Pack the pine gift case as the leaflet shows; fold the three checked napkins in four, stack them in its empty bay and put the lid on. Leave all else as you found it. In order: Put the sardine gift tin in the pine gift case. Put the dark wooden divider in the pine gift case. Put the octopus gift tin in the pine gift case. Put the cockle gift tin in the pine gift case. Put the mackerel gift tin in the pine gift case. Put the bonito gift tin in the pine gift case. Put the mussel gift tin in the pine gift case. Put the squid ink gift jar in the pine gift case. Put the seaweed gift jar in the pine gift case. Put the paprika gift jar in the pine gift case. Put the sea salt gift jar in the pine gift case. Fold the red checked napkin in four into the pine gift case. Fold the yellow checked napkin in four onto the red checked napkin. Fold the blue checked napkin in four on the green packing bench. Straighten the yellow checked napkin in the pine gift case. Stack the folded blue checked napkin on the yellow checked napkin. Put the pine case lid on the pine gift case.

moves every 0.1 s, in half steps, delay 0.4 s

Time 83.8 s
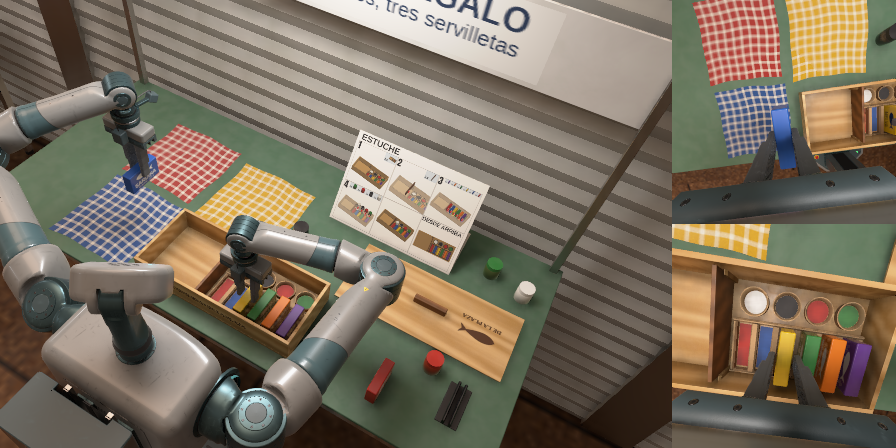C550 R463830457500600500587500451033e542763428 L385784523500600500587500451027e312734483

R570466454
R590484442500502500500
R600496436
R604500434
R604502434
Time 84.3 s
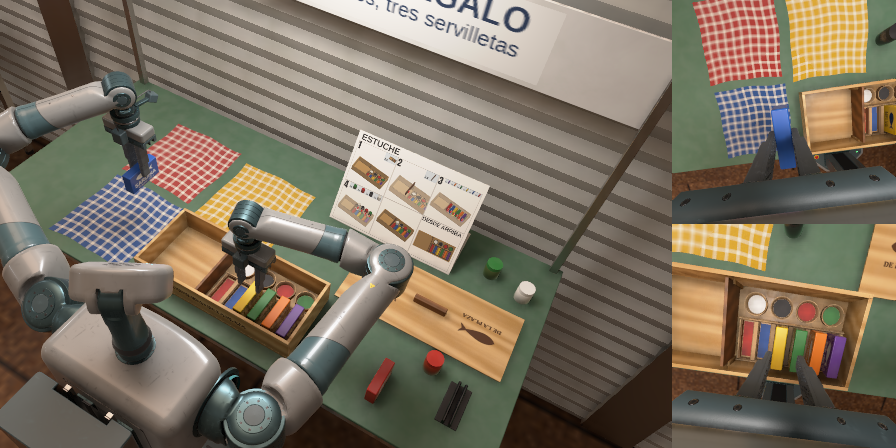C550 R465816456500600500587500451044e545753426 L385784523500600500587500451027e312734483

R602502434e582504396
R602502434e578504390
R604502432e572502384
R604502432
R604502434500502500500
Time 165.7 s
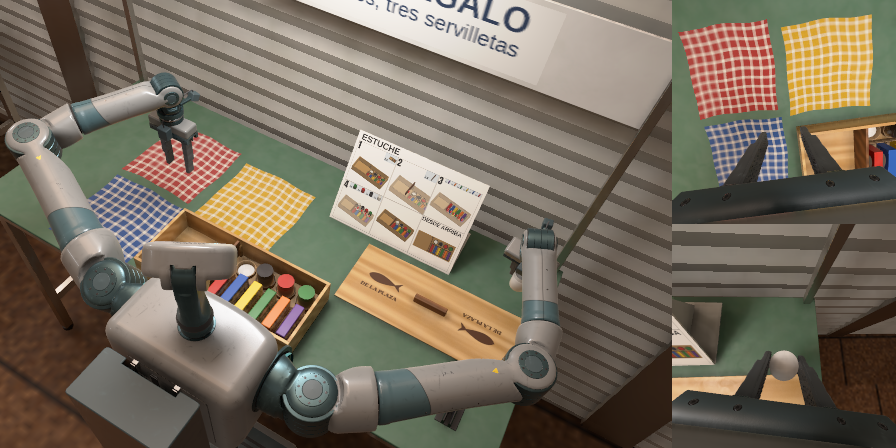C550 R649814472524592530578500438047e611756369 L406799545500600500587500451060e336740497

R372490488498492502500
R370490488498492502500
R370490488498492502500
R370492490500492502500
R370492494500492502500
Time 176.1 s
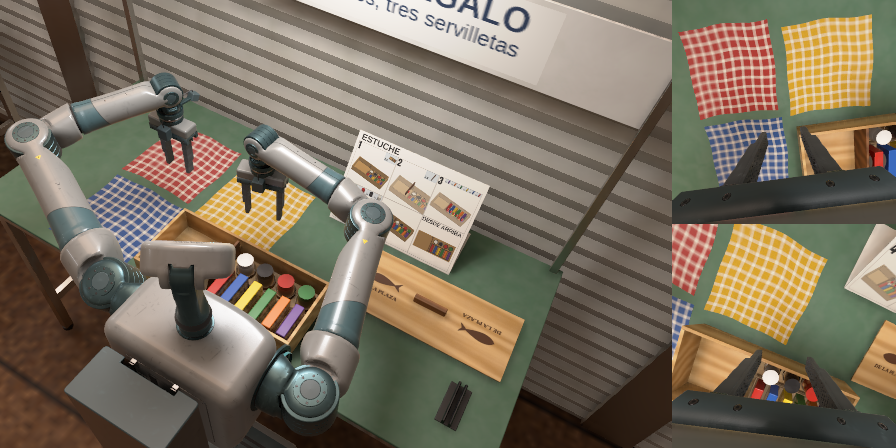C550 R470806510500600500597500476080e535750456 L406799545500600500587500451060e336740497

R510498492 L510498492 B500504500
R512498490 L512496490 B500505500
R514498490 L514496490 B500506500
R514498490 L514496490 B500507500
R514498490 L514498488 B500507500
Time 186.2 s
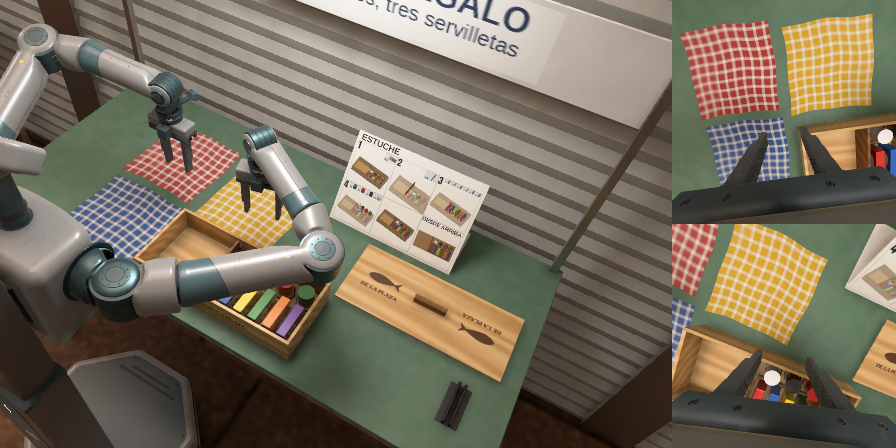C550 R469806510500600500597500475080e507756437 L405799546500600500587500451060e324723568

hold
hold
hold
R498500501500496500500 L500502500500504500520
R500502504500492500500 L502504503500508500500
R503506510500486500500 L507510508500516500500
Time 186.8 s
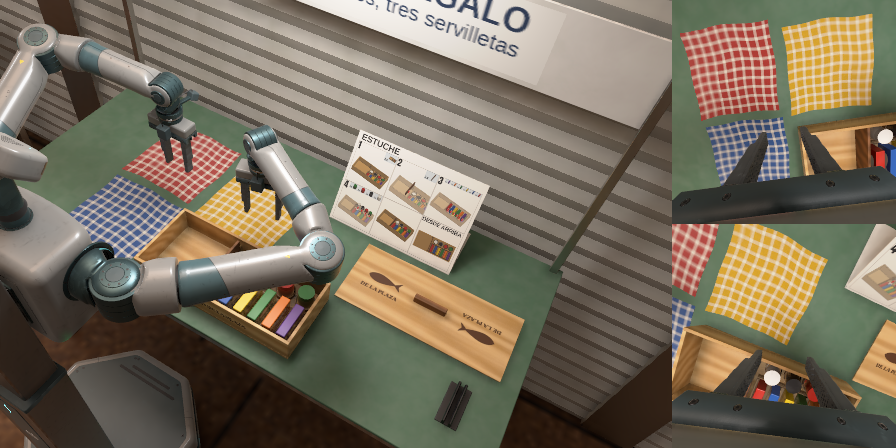C550 R469806510500600500597500475080e507756437 L405799546500600500587500451060e324723568

R505510513500482500500 L512516512500522500500
R508514521500474500500 L518524515500532500500
R510518524500468500500 L522528517500540500500
R512522528502462499500 L526530520502544499500
R515524529502460499500 L527532521502546499500
R516526530502458499500 L527532521502548499500
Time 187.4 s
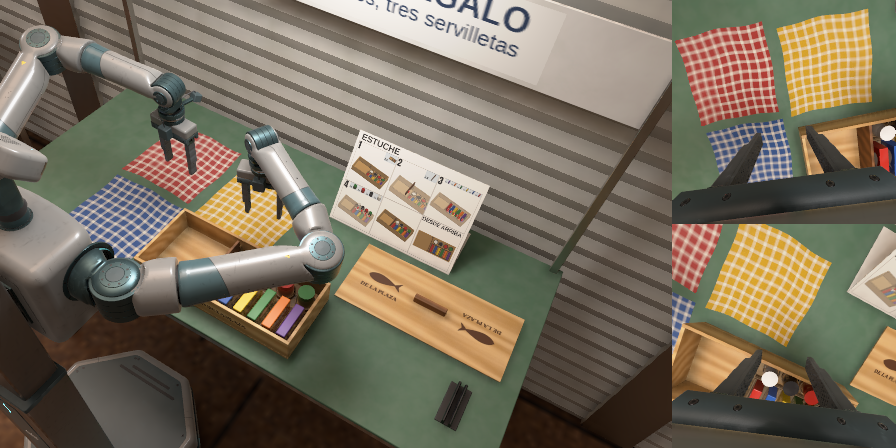C550 R469807511500600500598500480080e507757437 L406800547500600500584500446080e325725569

R515524533500456500500 L527534521500548500500
R515524533499456498500 L527534521500550500500e525532499
R515524533501456497500 L528534523500548500500
R516526530502458499500 L528534523501548497500
R514526531502456499500 L528534520501548497500
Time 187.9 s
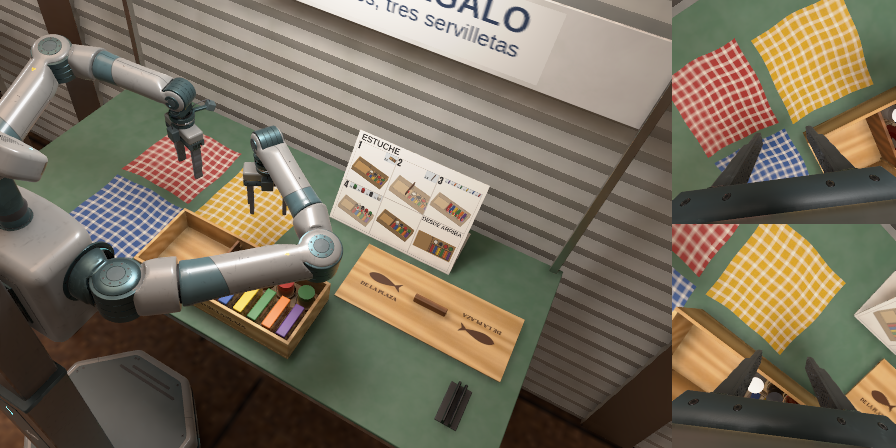C550 R473812517500600500600500507080e506759440 L412807551500600500563500422080e329731569

R515526533502456499500 L528534520502548499500
R515524533502456499500 L529534522502548499500
R515524533500458500500 L528534523500548500500
R516524530500458500500 L528534523502548499500
R514526531500456500500e490504527 L527534521500548500500
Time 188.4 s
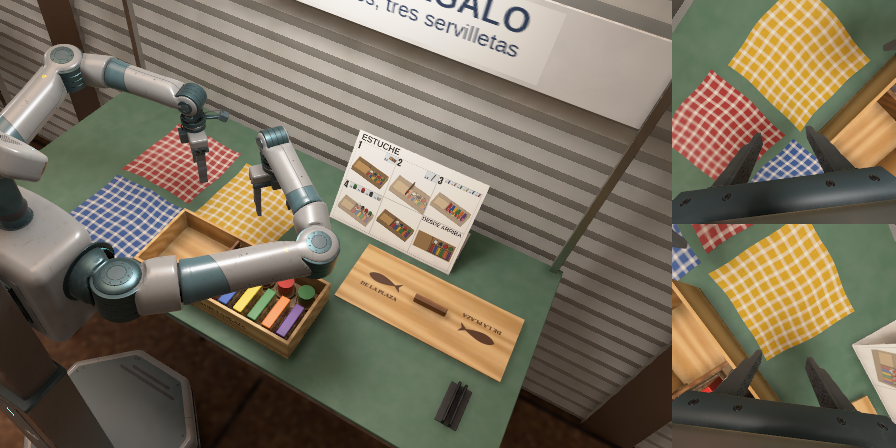C550 R476818524500600500593500537080e504762445 L418814556500600500532500405080e334738569

R516526530502456499500e489506525 L527532521502548499500e529530490
R513524530502458499500 L528532520502548499500e531528489
R512524528502460499500 L529532522501548497500e531526489
R510526522502464499500 L527534521501548497500
R508528518501468497500 L524534521500548500500
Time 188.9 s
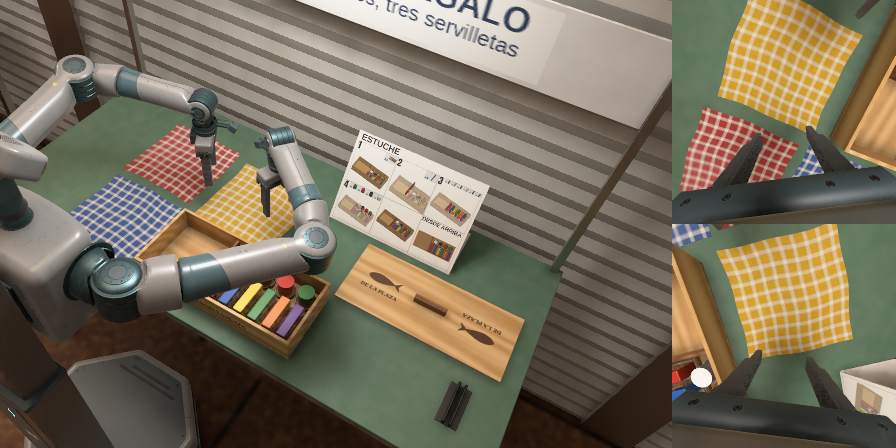C550 R479823530500600500579501561080e503765450 L424821560500600500502500400080e340745568

R506530515501478497500 L519532517502542499500
R503536512502486499500 L514530512502536499500
R502542508500494500500 L511536507
R501546506 L509544507500512500500
R500546504 L505552504
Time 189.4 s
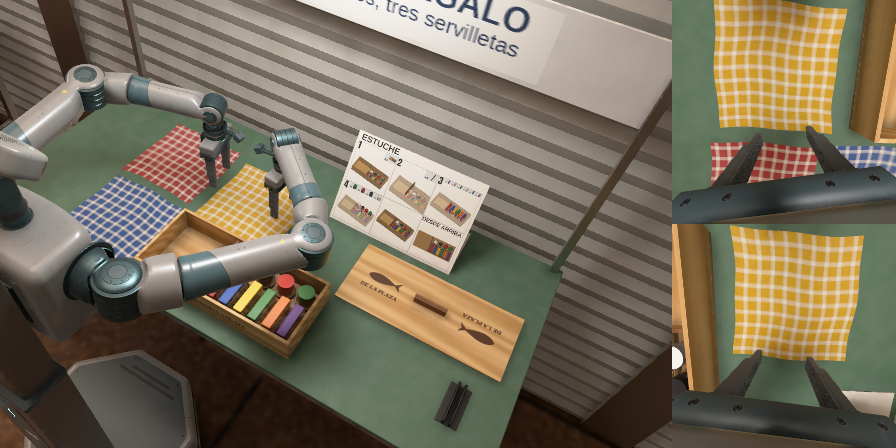C550 R483829536500600500556500583080e501766453 L431829566500600500464499407080e346751566

R498546501 L500554504
R497540499 L498546501
R497530499 L497536499e502520496
R497518499
L497508499
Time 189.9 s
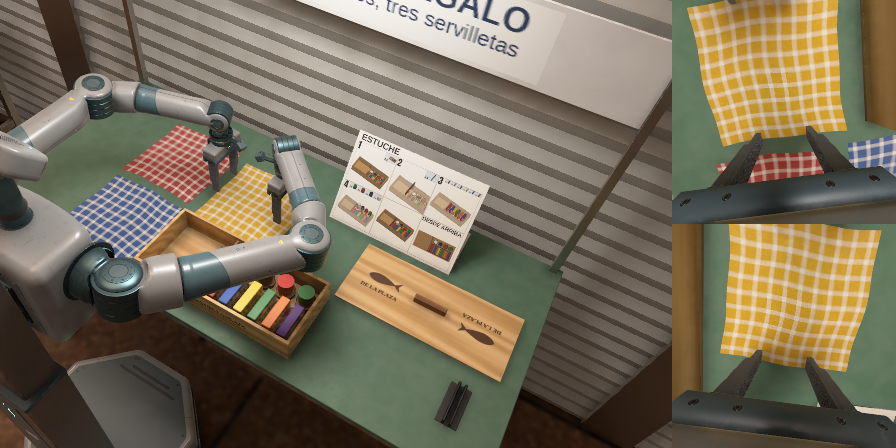C550 R484838539500600500551500586080e500771455 L434837568499600500449499414080e349757565

hold
hold
hold
hold
R496498500
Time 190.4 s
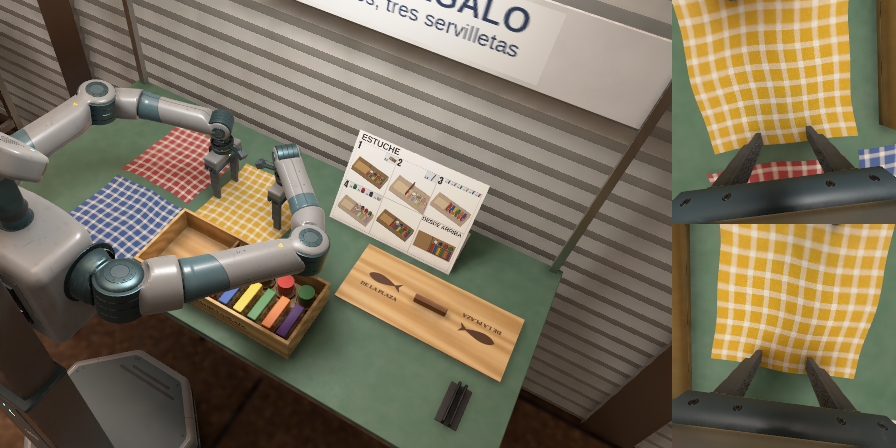C550 R484844539500600500551500586080e499774455 L434844568500600500449500414080e350760564

R494496501e497494506 L496498500
hold
hold
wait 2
R497502499 L496502498
R497506499 L496506498
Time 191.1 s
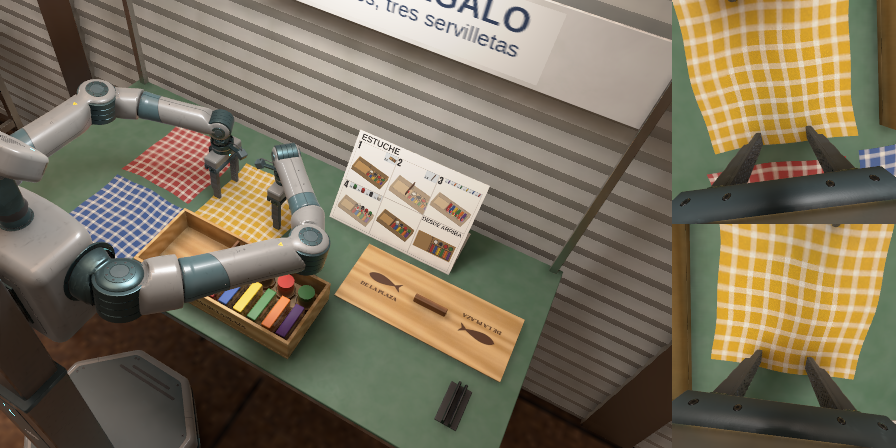C550 R483844539500600500551500586080e499774455 L434844568500600500449500414080e350760564

R496508498 L496508498
R497510499 L497510499
R499510498 L497510499
R499510498 L499510498502500499500
R499508498 L499510498
R499508498 L499508498
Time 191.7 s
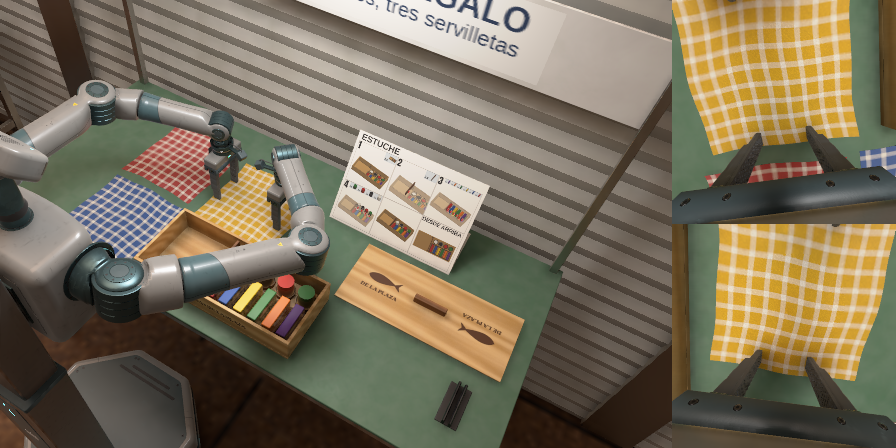C550 R483846539500600500551500586080e499774455 L433846568500600500449500414080e350761564

L497506499
hold
hold
R497504499500498500494 L497504499499500498494
hold
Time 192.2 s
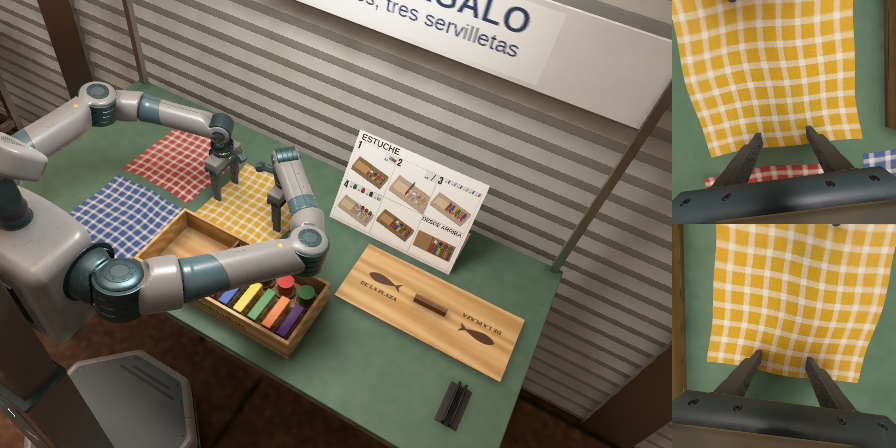C550 R483847539500600500551500586080e499775455 L434847568500600500449500414080e350762564

R497502499500500500494 L497504499500500500494
hold
R499502498500500500497 L497504499500500500497
hold
hold
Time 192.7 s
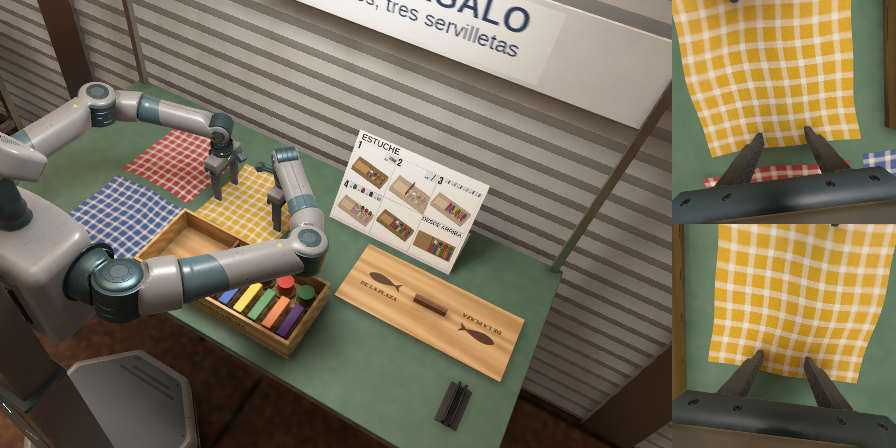C550 R483847539500600500550500586070e499775455 L434847568500600500449500414069e350762564

hold
R497502499500500500494 L497504499500500500494
hold
hold
hold
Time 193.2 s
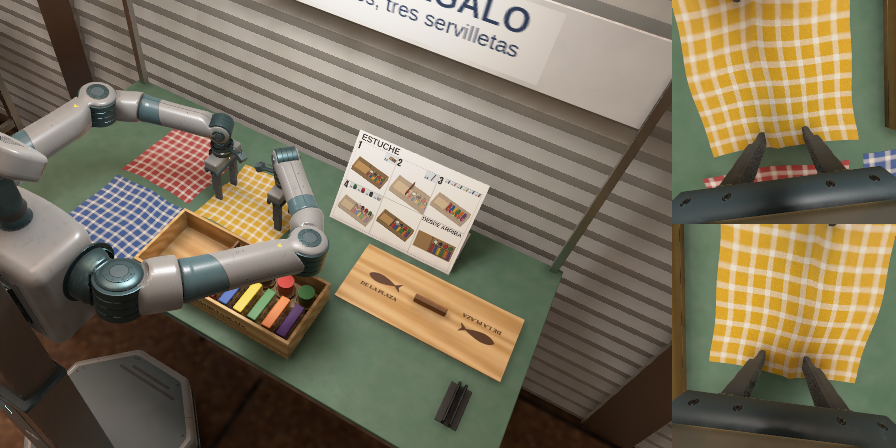C550 R483847539500600500550500586068e499775455 L434847568500600500449500414066e350762564

R497504499500500500494 L497504499500500500494
hold
R499502498500500500497
hold
R499502498500500500494 L496504498499500498494
hold
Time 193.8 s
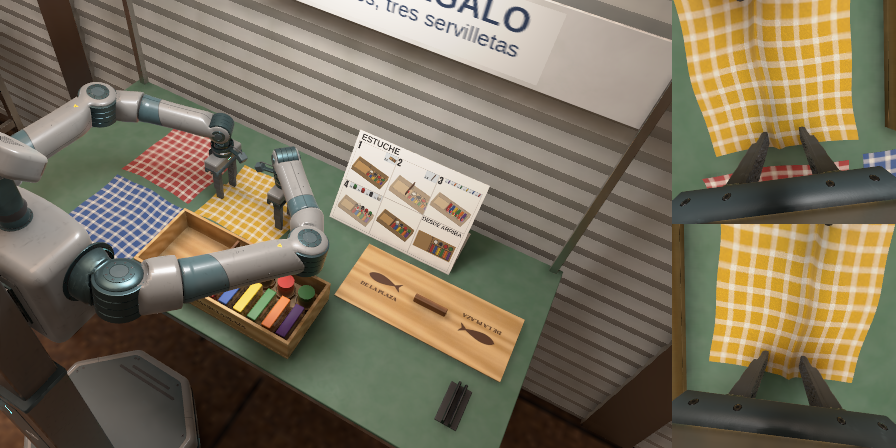C550 R483847539500600500550500586056e499775455 L434847568500600500449500414055e350762564

hold
L497504499500500500500
R497504499500500500494 L497504499500500500494
hold
hold
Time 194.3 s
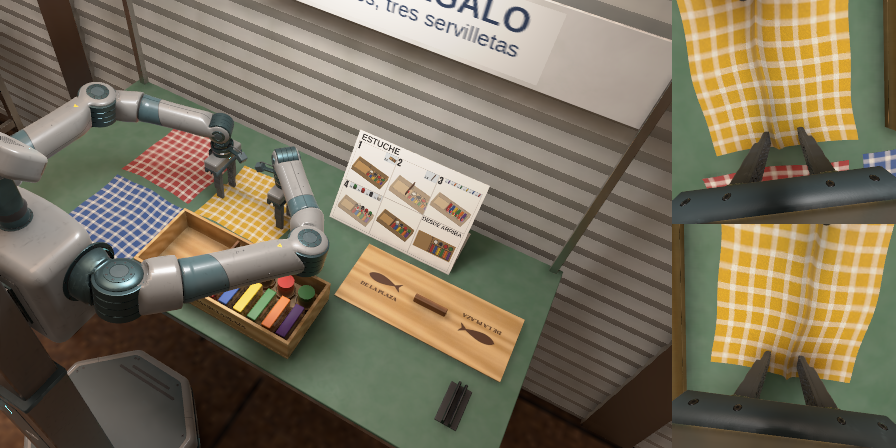C550 R483847539500600500550500586048e499775455 L434847568500600500449500414050e350762564

R497502499500500500494 L497504499500500500494
hold
L497504499500500500497
hold
R499502498500500500494 L497504499500500500494
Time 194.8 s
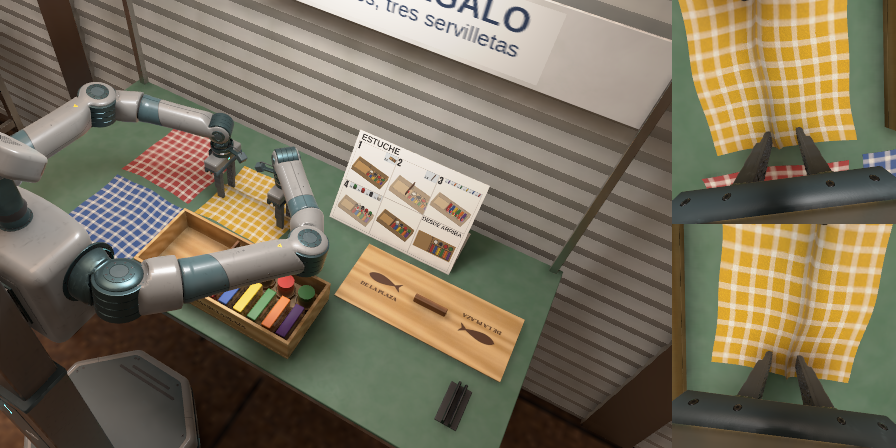C550 R483847539500600500551500586043e499775455 L434847568500600500449500414044e350762564

hold
hold
hold
R497504499500500500494 L496504500500500500494
hold
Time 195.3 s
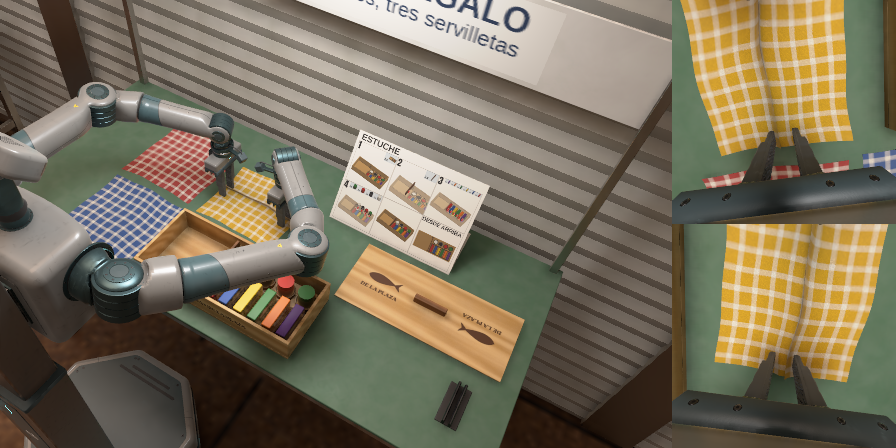C550 R483847539500600500551500586032e499775455 L434847568500600500450500414031e350762564

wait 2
R499502498500500500494 L497504499500500500494
hold
R499504498500500500497 L497504499
hold
R497504499500500500494 L497504499499500498494
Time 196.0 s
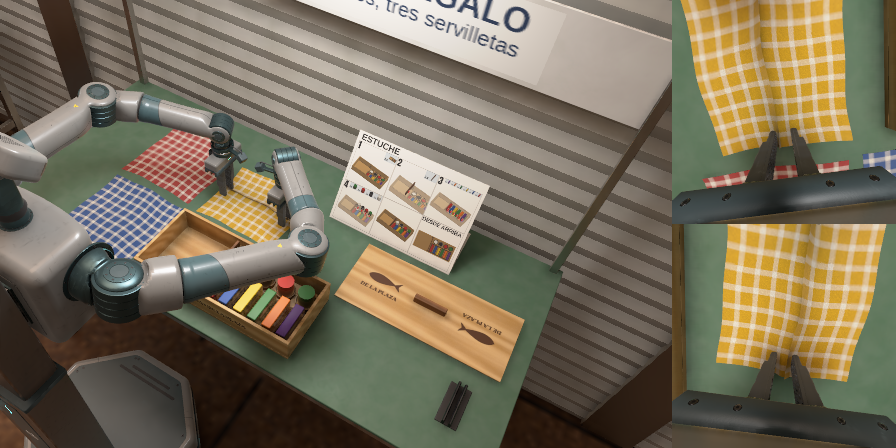C550 R483847539500600500551500586026e499775455 L434847568500600500450500414025e350762564

hold
hold
L497504499500500500500
R500504500499500498496 L497504499500500500495
hold
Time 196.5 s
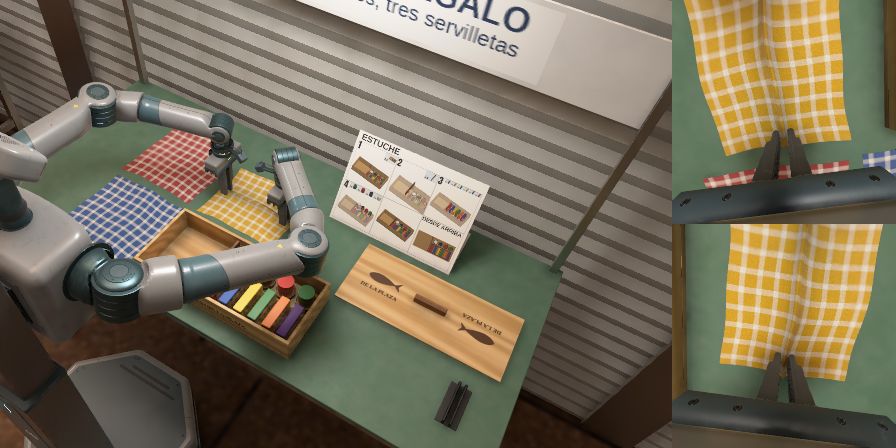C550 R483847539500600500550500586013e499775455 L434847568500600500450500414014e350762564

R500504500501500497497 L496504500500500500497
hold
R499502498500500500497 L496504500500500500497
R499502498500500500500
hold
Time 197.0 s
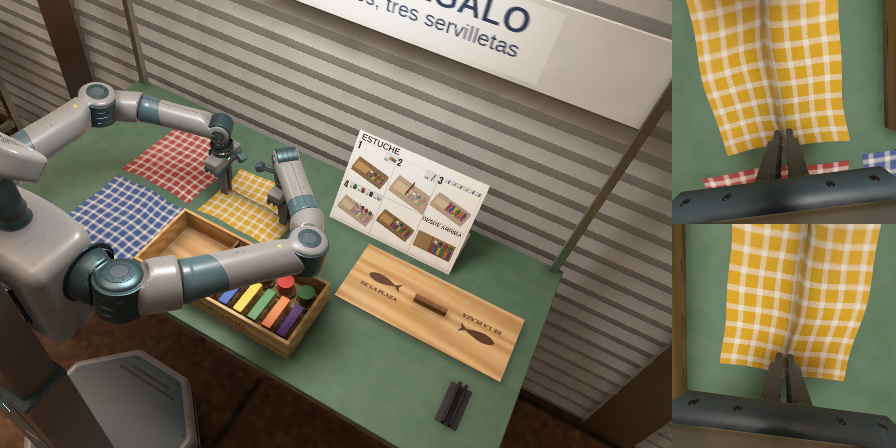C550 R483847539500600500550500586008e499775455 L434847568500600500450500414009e350762564

R499504498500500500504 L496504500500500500504
hold
hold
hold
hold
R499494498 L498494501
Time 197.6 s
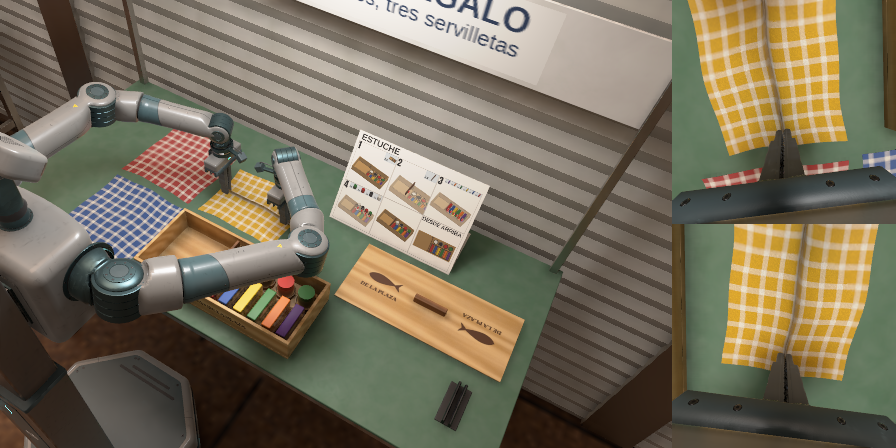C550 R483847539500600500550500586002e499775455 L434847568500600500450500414003e350762564

R499484498 L497484499
R497468499 L497468499
R497452499 L496454500
R497444499 L495446499
R497444499 L496444500
R498446501 L497446499
R499446503 L499446503e507468496
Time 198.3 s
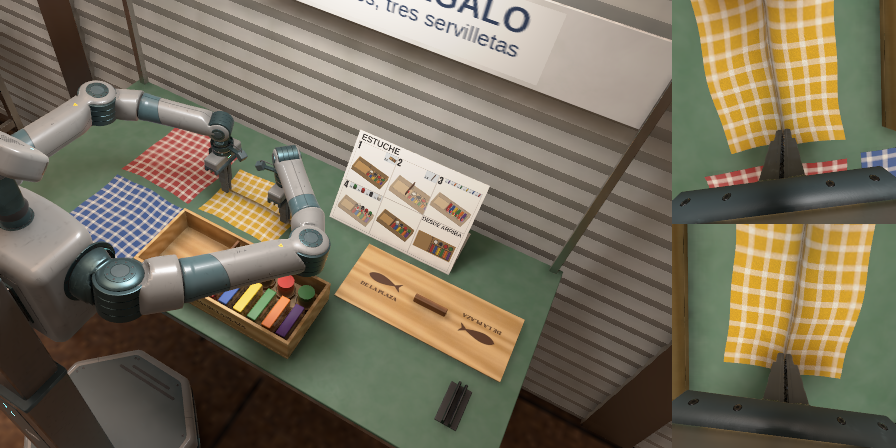C550 R483845539500600500550500586002e499775455 L434845568500600500450500414003e349762565

R500446504 L501446506
R502448508 L502448508
R504452511504500495500 L504454511505500497500
R506460515510500494500 L505460513510500494500
R507464517514500492500 L507466517514500492500
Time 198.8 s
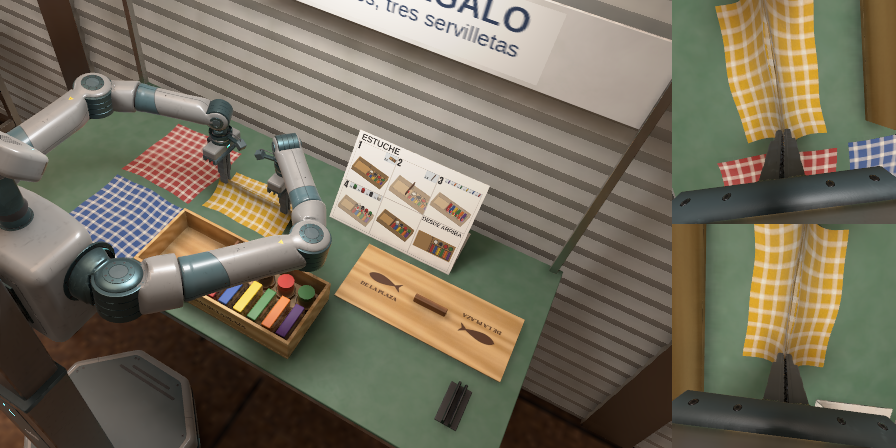C550 R483834539500600500550500586002e500770455 L434834568500600500450500414003e349756565

R510466517516500491500 L508468518516500491500
R509468520517500490500 L509468523517500490500
R510470522517500490500e505484492 L509470523517500490500
R512472525517500490500 L510472524517500490500
R512472525516500491500 L511472523516500491500e499484498
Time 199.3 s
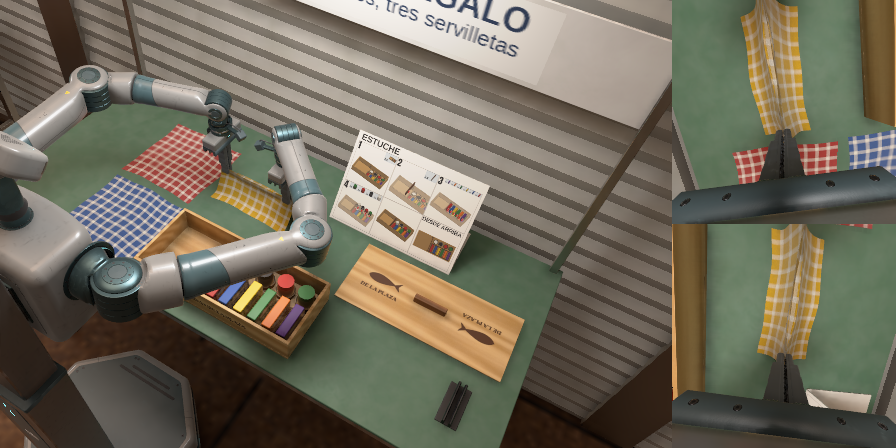C550 R485826542503600505550494586002e500765455 L435826571503600505450506414003e348749565

R514470527517500490500 L514472527517500490500e501476497
R512472525517500490500 L514472527517500490500e499480498
R512472525517500490500 L514472527517500490500
R512472525516500491500 L512472525516500491500
R511474523514500492500 L510474522514500492500
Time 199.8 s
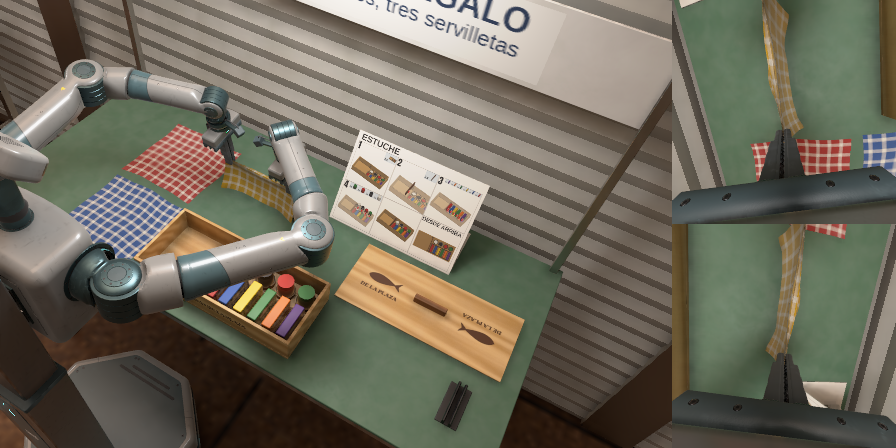C550 R488820547509598517549481585002e501762453 L438820576510598517450519415003e346745565

R508478518512500493500 L506480518512500493500
L503486510
hold
R498496501
hold
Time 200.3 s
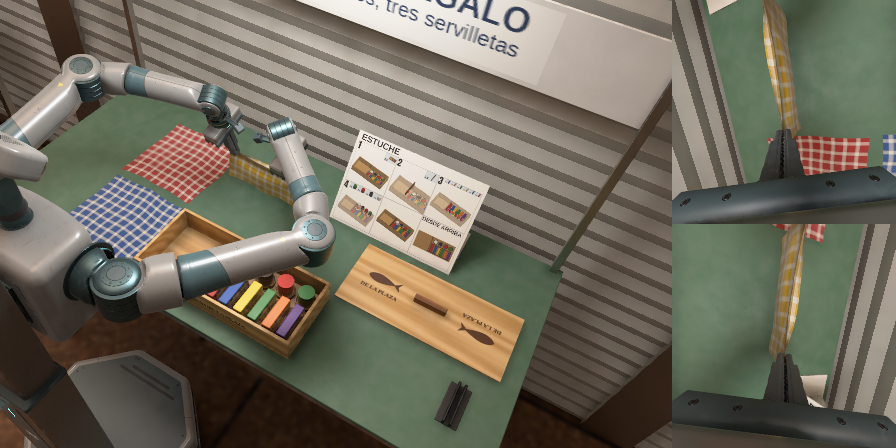C550 R491815552515595527548469582002e502761452 L441815581516595527452532418003e346741565

hold
hold
hold
hold
hold
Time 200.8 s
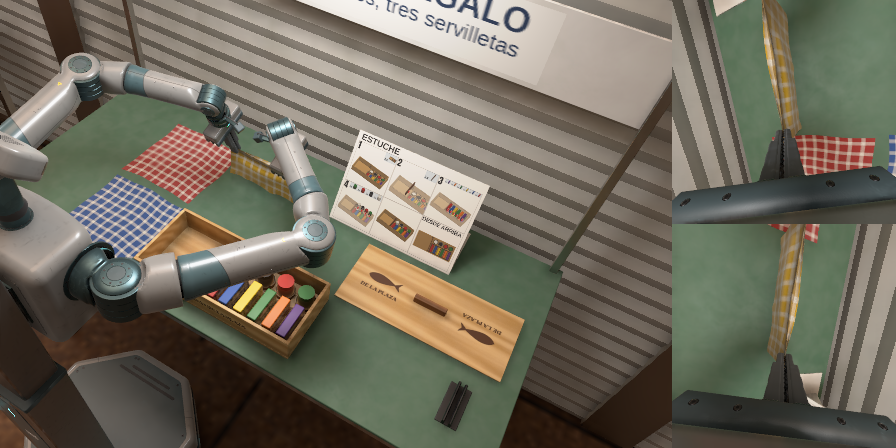C550 R491814553516594530547466581002e502760451 L442814582517594530452534419003e345740565

hold
hold
hold
hold
hold
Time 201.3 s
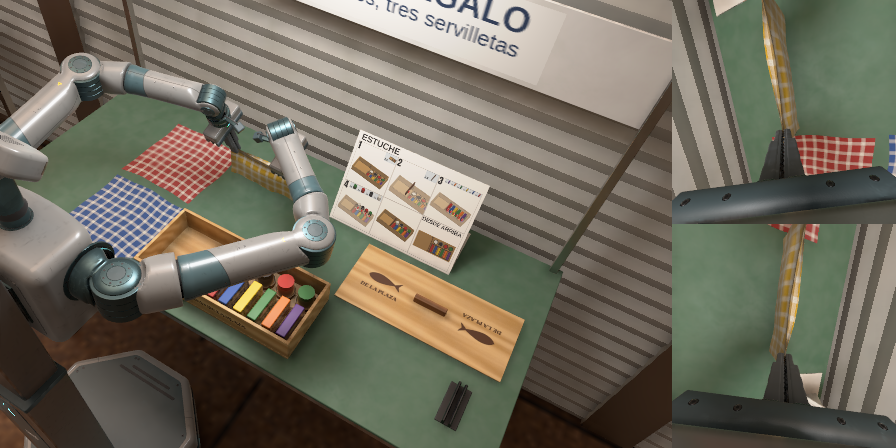C550 R491814553516594530547466581002e502760451 L442814582517594530452534419003e345740565

hold
hold
hold
hold
hold
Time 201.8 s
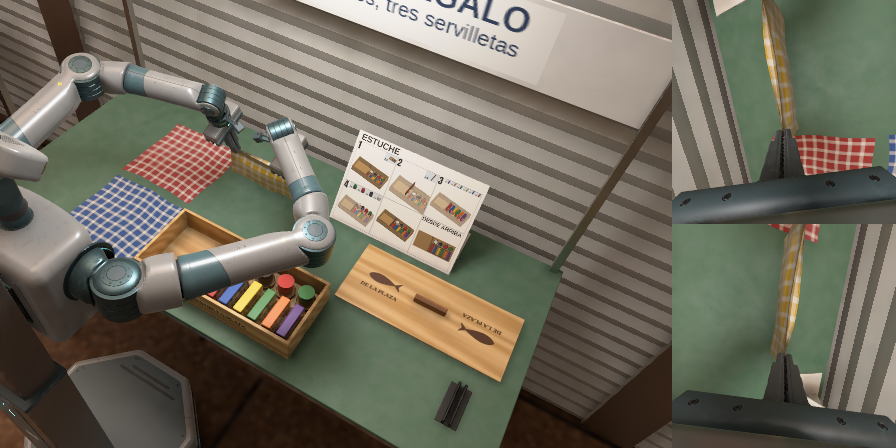C550 R491814553516594530547466581002e502760451 L442814582517594530452534419003e345740565

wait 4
R495504496 L494506497
R492512491502500499500 L491512493502500499500
R492522486 L490522487
R490526483 L488526484
R489530481502500499500 L487530482502500499500
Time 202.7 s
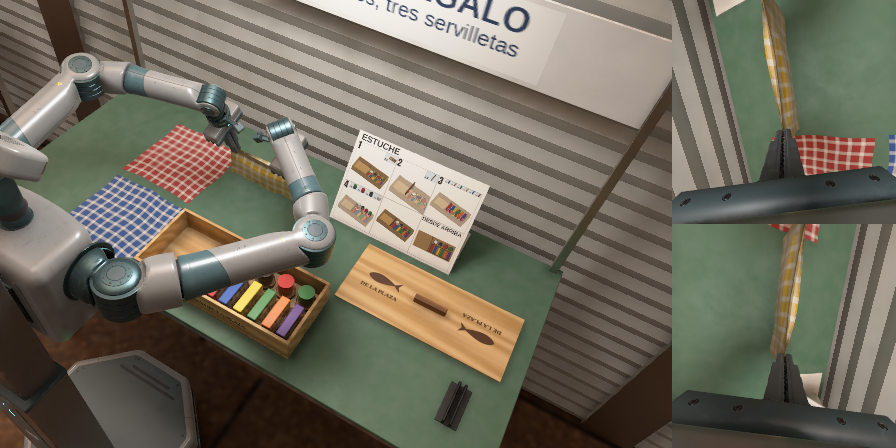C550 R491814553516594530547466581002e502760451 L442814582517594530452534419003e345740565

R486530480 L486532480
R485530479 L485530479503500498500
R484528477502500499500 L484528477
R483528475 L484526477e495508503
R483526475503500498500 L483526475
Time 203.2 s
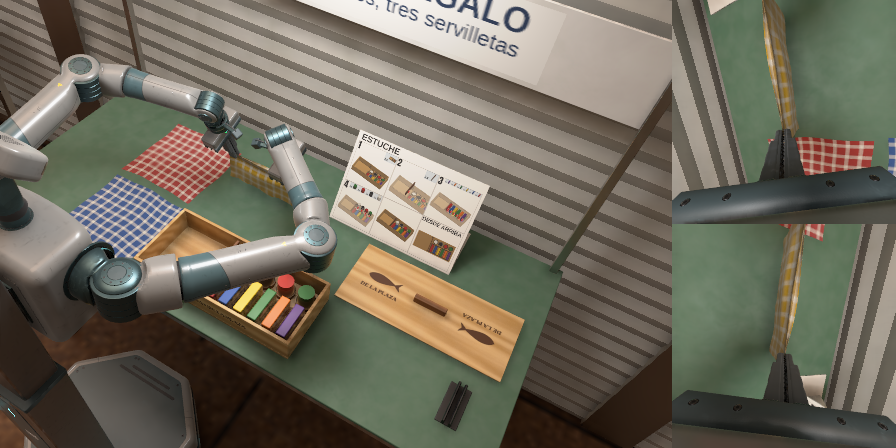C550 R490818551517594531547465581002e503763449 L440818580518594530453535419003e344742566

R483526475 L483526475502500499500
R485526474 L483526475
R483524475502500499500 L483526475
R483524475 L483526475502500499500
R483524475501500497500 L481526476
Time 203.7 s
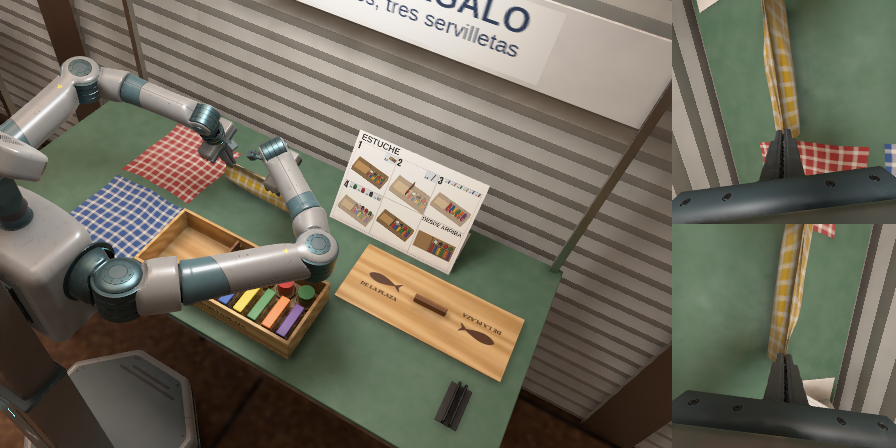C550 R488824546517593532547463580002e504766445 L438824576518593532453537420003e343744567

R485524474 L482526473502500499500
R483524475502500499500 L482524473
R482524473502500499500 L482524473502500499500
R482524473502500499500 L482522473
R481522472502500499500 L482522473503500498500
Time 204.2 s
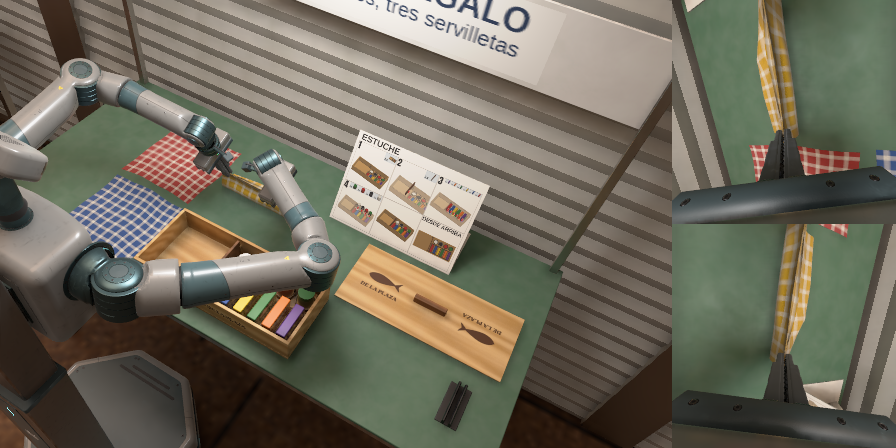C550 R485830542518593533547462580002e505770440 L435830571519592533453538420003e342747568

R484520472503500498500 L481522472
R481520472 L481522472503500498500
R481522472503500498500 L481522472
R481520472 L481520472e502510499
R483520471e502512483 L481520472502500499500e506508499
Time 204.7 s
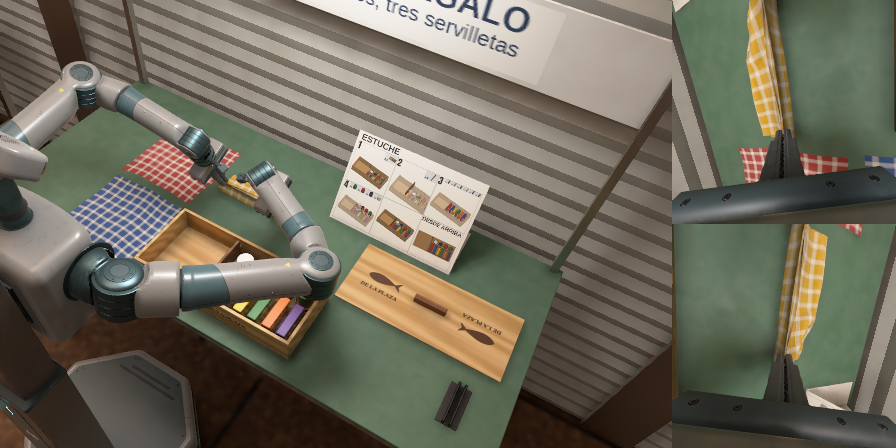C550 R482835537519592534547461579002e506773437 L432835566520592534453539421003e341749568

R483520471502500499500 L481520472503500498500
R482516473 L482516473
R483516475 L483516475
R483512475 L484514477
R486510476 L484512477
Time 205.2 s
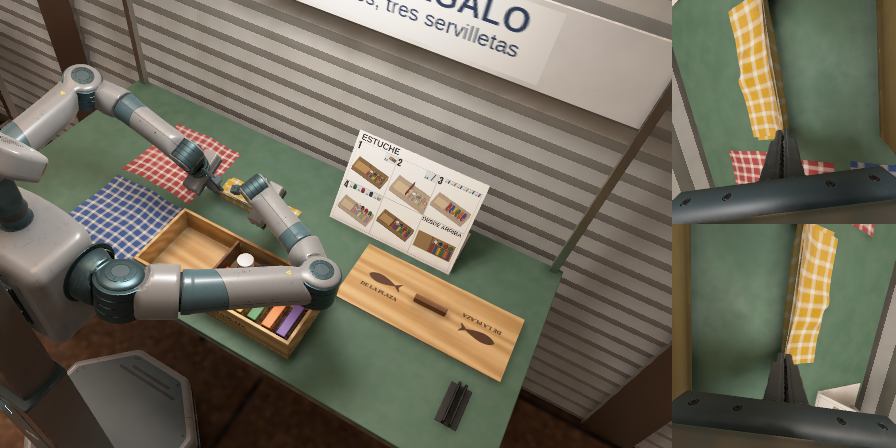C550 R479840530520591536546459579002e507776432 L429840560521591536454541421003e341752568

R487510478 L485510479
R488508479 L486508480
hold
L493502492
hold
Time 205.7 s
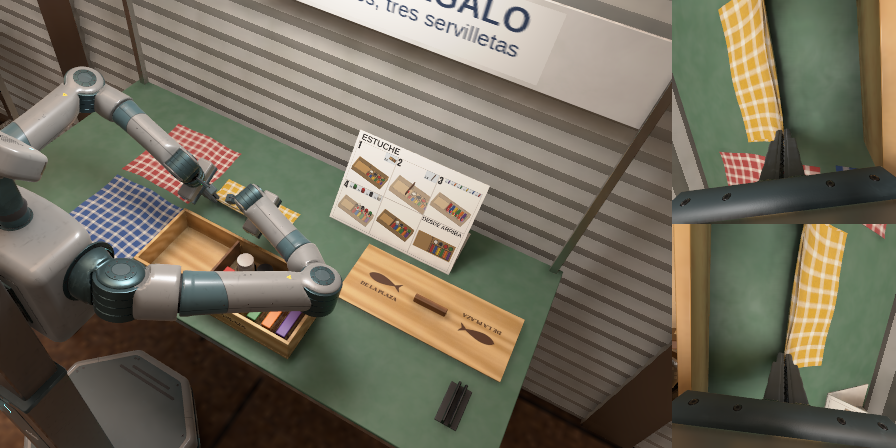C550 R476844525520591537546458578002e507777429 L426844555521591537454542422003e342754568

R497498499
hold
hold
R497498499501500497512 L497496499500500500511
R497496499
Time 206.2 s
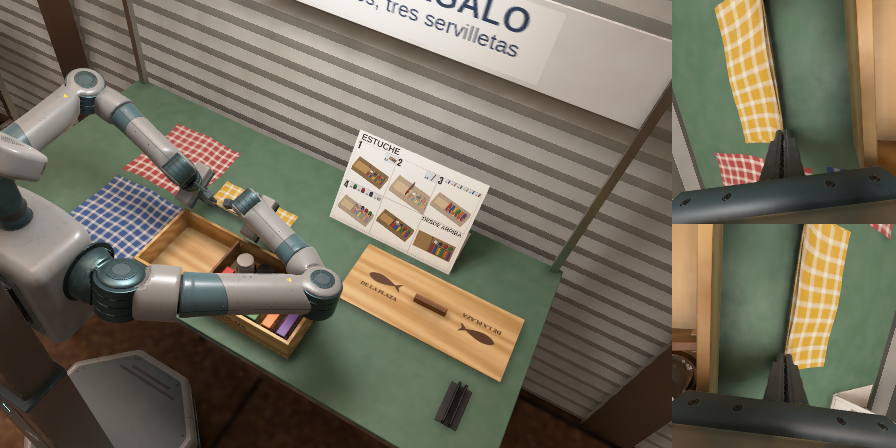C550 R474845523520591537546458578002e507778427 L425845552521591537454542422003e342755568

hold
R497496499500500500500
R497496499500500500508 L497496499500500500508
R497494499 L497494499
R497494499500500500508 L497494499500500500508
R497494499 L497494499
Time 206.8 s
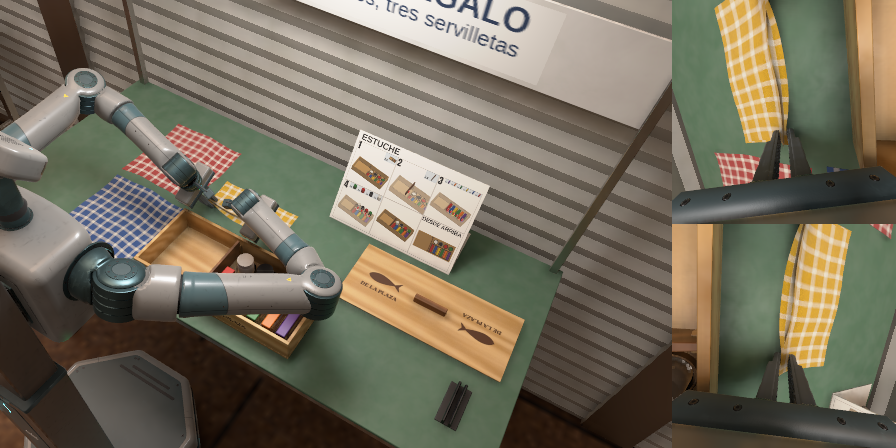C550 R474845523521591537546457578014e507778427 L425845552521591537454542422014e342755568

R497494499
hold
L497496499
R497496499
R496492498 L496492498
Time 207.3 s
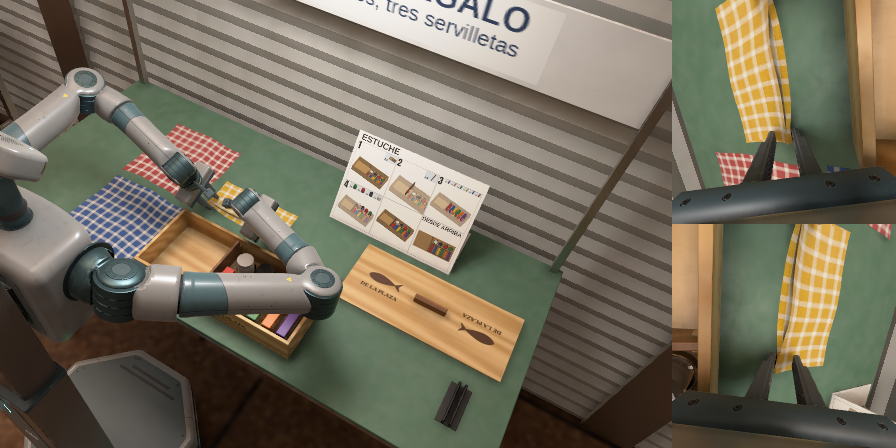C550 R474844523521591537546458578030e507778427 L425844552521591537454542422030e342754568

R495486496 L495488496
R493478492 L493478492
R490468487 L490470487
R488460484 L488462484
R489456481 L487456482
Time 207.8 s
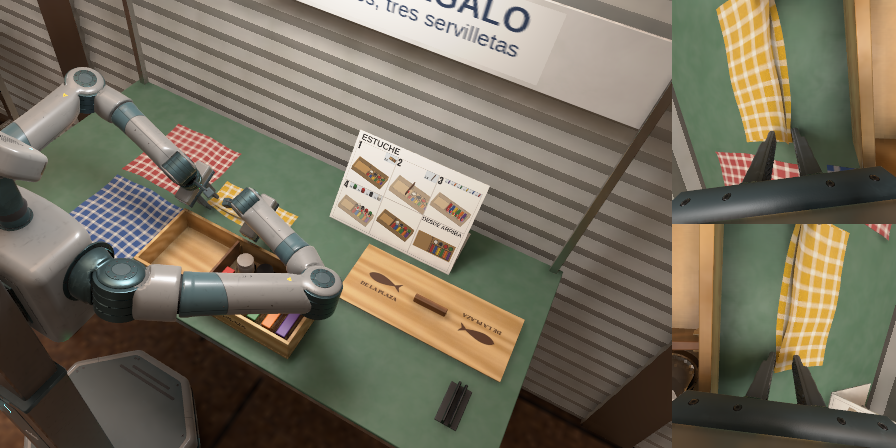C550 R474844523521591537546458578030e507778427 L424844552521591537454542422030e342754568

R487456482 L489454481
R489456481 L489456481
R488460484 L488460484e500468496
R490466487e505478497 L490468487e501476497
R492478491e503484498 L492476491
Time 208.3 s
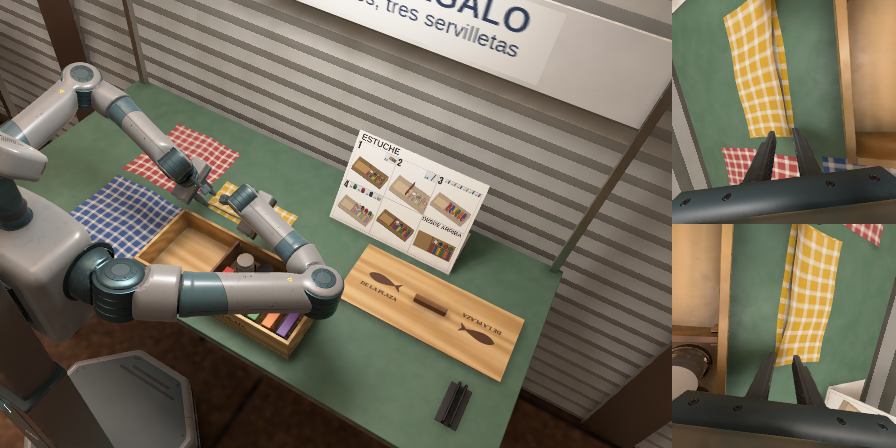C550 R473837520521590537546457578030e508775426 L423837549521591537454542422030e341750568

R495486496e501490502
hold
hold
hold
hold
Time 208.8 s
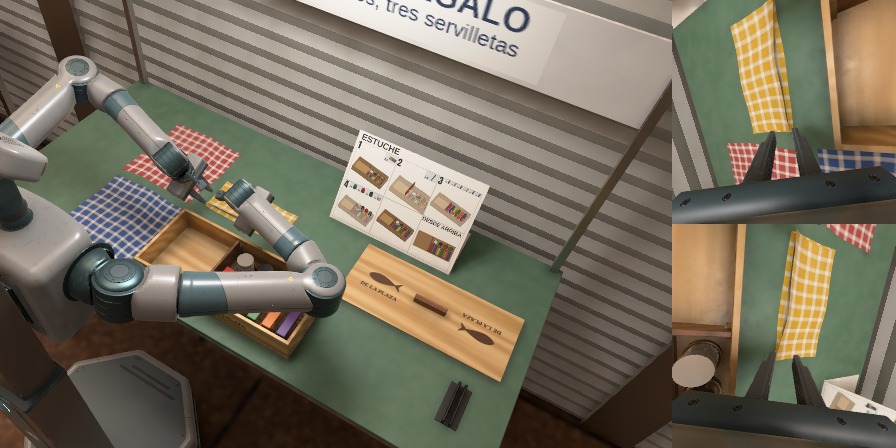C550 R471830517521590537546457578030e508771425 L422830547521591537454542422030e341745568

R497496502498504501525 L492496507
R496496505498508504500 L487492517
R494494510497514506500 L479486536
R492492514493520509500 L470482552
R493490520491530512500 L461474572
R491490524489536516500 L451470587
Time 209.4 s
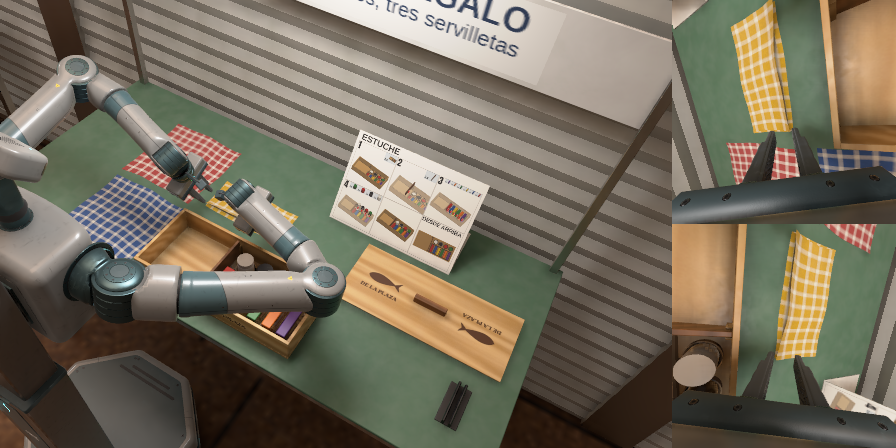C550 R471830517521591537546458578051e508771425 L421830547521591537454542422030e340744568

R491490528487540517500 L444466598e409480523
R489490529487542517500 L439468601500500500520e406482521
R489488529487544517500 L434474601497500502500e402486518
R488488528488544519500 L429484600493500504500e402494516
R487488529486544520500 L423494599486498508500
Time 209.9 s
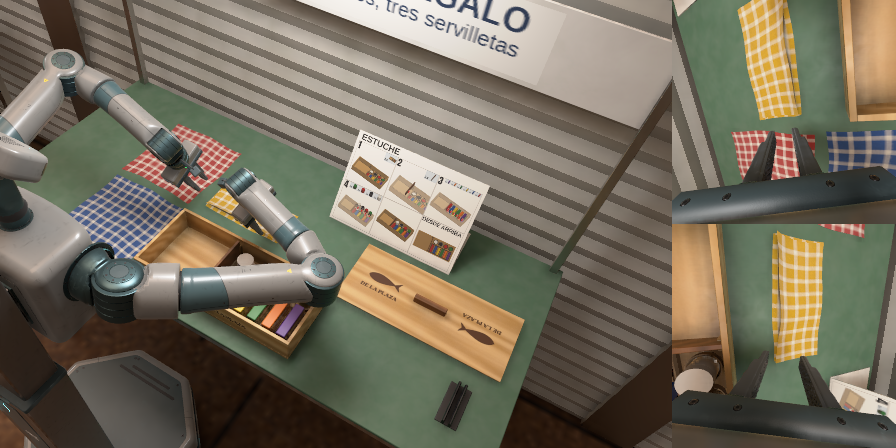C550 R470829521519594529561465571055e507770433 L415826558521591537454542422030e329742572

R487490529486544520500 L420502593481498511500
R485492530485544518500 L416510589478500513500
R484496528487544517500 L415516587476500514500
R483500526487544517500 L414516586476500514500
R483502526489544516500 L415516585476500514500
